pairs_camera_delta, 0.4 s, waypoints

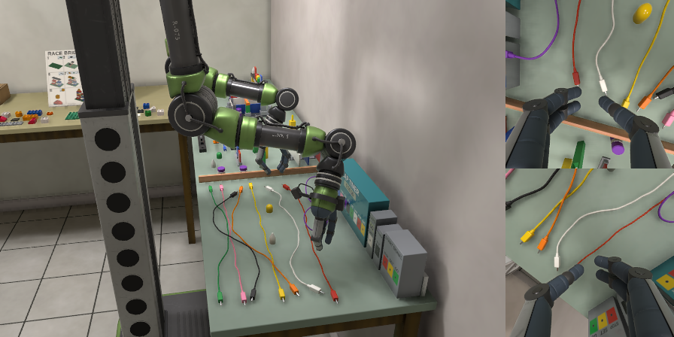R 168 176 1084, 1 89 46, 45 -41 79, 15, tips 0 -17 145, 12 15 146, -12 16 147. L 72 0 1481, 13 90 41, -95 24 -22, 25, tips 0 22 146, 12 -20 147, -12 -20 147. Base. Camera 1508, -2 -90 -44

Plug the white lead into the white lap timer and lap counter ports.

R: position x=-26 y=+72 z=-49 rotation rx=-1.2 ry=+11.3 rz=+5.3 grip=+1 thumb thumb_x=+0 thumb_y=+0 thumb_z=+0 index index_x=+0 index_y=+0 index_z=+0 middle middle_x=+0 middle_y=+0 middle_z=+0 | L: position x=-12 y=+33 z=-6 rotation rx=-0.3 ry=-24.0 rz=-4.5 grip=+1 thumb thumb_x=+0 thumb_y=+0 thumb_z=+0 index index_x=+0 index_y=+0 index_z=+0 middle middle_x=+0 middle_y=+0 middle_z=+0 | base forward=+0 left=+0 turn_left=+0.0
